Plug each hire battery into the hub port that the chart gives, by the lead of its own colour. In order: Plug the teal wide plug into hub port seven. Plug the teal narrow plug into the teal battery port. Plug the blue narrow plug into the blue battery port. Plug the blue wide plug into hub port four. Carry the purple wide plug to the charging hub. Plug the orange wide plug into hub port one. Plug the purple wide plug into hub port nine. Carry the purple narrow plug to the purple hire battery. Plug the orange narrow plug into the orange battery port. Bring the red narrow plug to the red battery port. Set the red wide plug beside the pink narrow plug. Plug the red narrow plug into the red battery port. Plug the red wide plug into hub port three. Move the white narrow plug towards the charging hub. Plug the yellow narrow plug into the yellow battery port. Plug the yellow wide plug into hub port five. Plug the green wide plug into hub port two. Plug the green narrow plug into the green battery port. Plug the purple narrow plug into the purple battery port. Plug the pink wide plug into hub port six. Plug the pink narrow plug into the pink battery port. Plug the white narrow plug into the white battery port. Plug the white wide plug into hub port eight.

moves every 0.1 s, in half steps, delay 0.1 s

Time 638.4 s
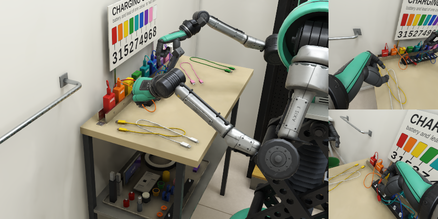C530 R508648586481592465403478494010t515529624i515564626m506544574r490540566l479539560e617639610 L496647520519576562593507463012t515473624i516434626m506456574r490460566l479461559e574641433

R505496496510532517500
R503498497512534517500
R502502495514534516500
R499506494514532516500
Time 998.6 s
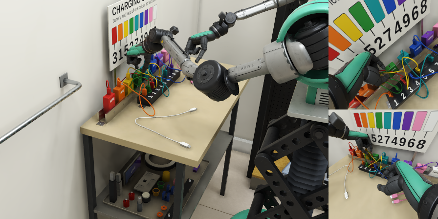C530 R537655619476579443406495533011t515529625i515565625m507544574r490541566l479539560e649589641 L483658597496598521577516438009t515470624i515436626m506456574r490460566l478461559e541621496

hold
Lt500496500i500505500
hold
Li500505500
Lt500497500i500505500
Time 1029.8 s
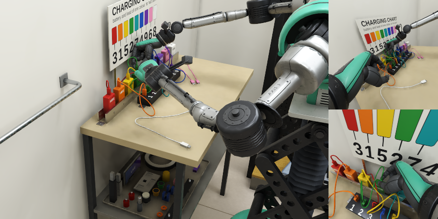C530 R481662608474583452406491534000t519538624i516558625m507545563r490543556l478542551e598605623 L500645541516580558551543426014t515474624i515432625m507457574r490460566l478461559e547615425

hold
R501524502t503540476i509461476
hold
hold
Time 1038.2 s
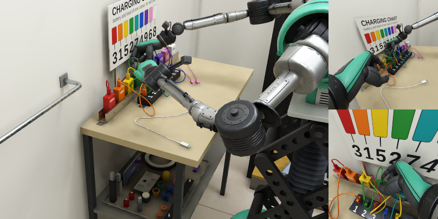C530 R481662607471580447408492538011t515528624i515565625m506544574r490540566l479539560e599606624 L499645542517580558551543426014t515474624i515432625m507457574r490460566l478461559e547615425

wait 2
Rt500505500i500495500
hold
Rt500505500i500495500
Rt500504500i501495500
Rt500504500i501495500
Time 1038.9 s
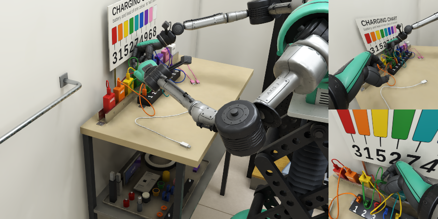C530 R481662607471580447408492538004t515533624i516560626m506544574r490540566l479539560e599606624 L499645542517580558551543426014t515474624i515432625m507457574r490460566l478461559e547615425

Rt501507498i501493498l500500499
Rt502521492i503478491m500500497r500501498l500500498
R500500500t504534484i506467482r500500497l500500497
Rt505536482i508464480m500500497r500500497
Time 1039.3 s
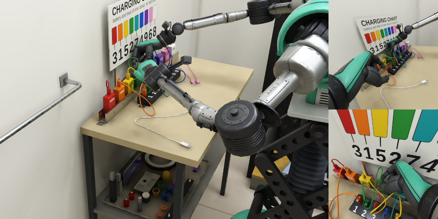C530 R481662607471580447408492538000t515535624i516558626m507544573r490540565l479539559e599606624 L499645542517580558551543426014t515474624i515432625m507457574r490460566l478461559e547615425

Rm500500497r500500497l501500497
Rm500500497r500500497
Rm500500497r500500497l501501498
Rm500500497r500500497l500500498
R500500500t505539479i508462477m500500497l500500498
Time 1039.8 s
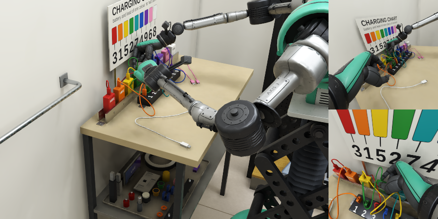C530 R481662607471580447408492538000t515536624i516557626m507544569r490540560l479539555e599606624 L499645542517580558551543426014t515474624i515432625m507457574r490460566l478461559e547615425

R500502500t506540478i509461476m500500497r500501497l500500498
R500506500m500500497l500501498
R498506501m500500497
hold
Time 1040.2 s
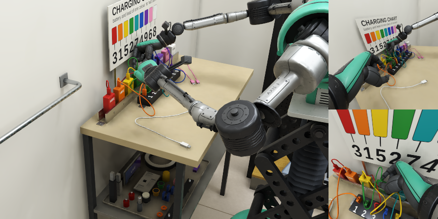C530 R481662607471580447408492538000t515536624i516557626m507544565r491540558l479540553e599606624 L499645542516580558551543426014t515474624i515432625m507457574r490460566l478461559e547615425

R499508498500500500500m500501499r499501499l500501499
hold
R500508500
Ri509460475r500502499
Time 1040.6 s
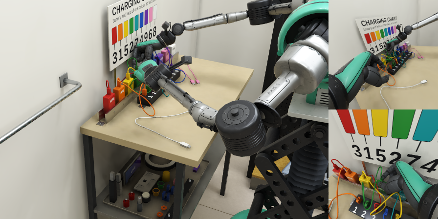C530 R481662607471579447408491538000t516537624i516557626m507545563r490542556l478541551e599606624 L499645542516580558551543426014t515474624i515432625m507457574r490460566l478461559e547615425

hold
hold
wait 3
R500510500t504541477i509459474
R500514500500498500500t505541476i510458473
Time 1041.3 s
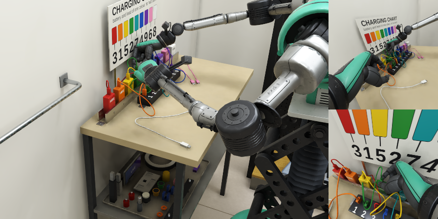C530 R481662607471579447408491538000t517537624i516557626m507545563r490543555l478541551e599606624 L499645542516580558551543426014t515474624i515432625m507457574r490460566l478461559e547615425

R501514502
R501516502t504541476
R503516501501498497500
R502516499
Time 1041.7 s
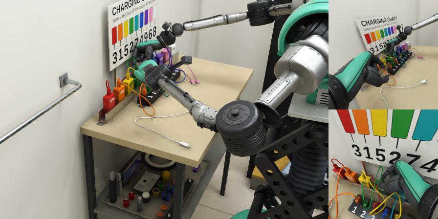C530 R481663608471579446408491537000t518538623i516559626m507545563r490543555l478541551e599607623 L499645541516580558551543426014t515474624i515432625m507457574r490460566l478461559e547615425

hold
hold
hold
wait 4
R502516499502498505500
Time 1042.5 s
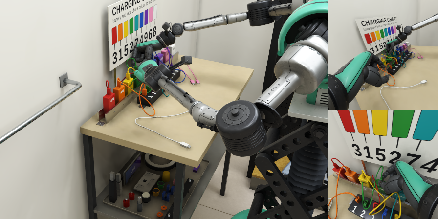C530 R481663608471579446407491536000t519539623i516560626m507545563r490543555l478541551e599607623 L499645541516580558551543426014t515474624i515432625m507457574r490460566l478461559e547615425

R504518498505496511500
R504518500504496509500
R505518502503496507500
R504518500502498505500
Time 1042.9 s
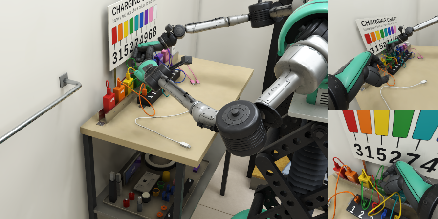C530 R481663608467579448407484534000t520540623i515560626m507545563r490543555l478542551e601609624 L500645542516580558551543426014t515474624i515432625m507457574r490460566l478461559e547615425

R504518498503498503500
hold
R502518499501500502500
hold
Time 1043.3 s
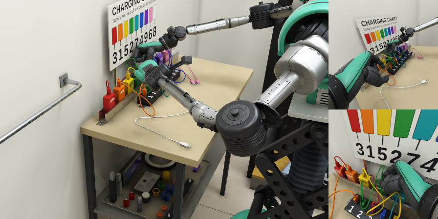C530 R481663608465579449407480532000t521542622i515561626m507545563r490543555l478542551e602610624 L499645541516580558551543426014t515474624i515432625m507457574r490460566l478461559e547615425

hold
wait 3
R502518499t500534480i510455473
R503518497t500533481i509456475
R504518500
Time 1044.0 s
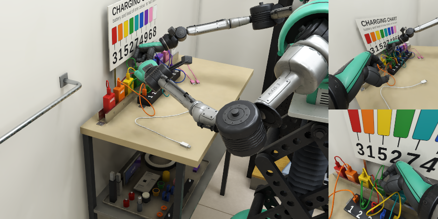C530 R481663608464578450408478532000t521542622i515561626m507545563r490543555l478542551e602611624 L499645541516580558551543426014t515474624i515432625m507457574r490460566l478461559e547615425

R505518502t500532482i509457476
R506518499
R507518495t499531483i509458477
hold
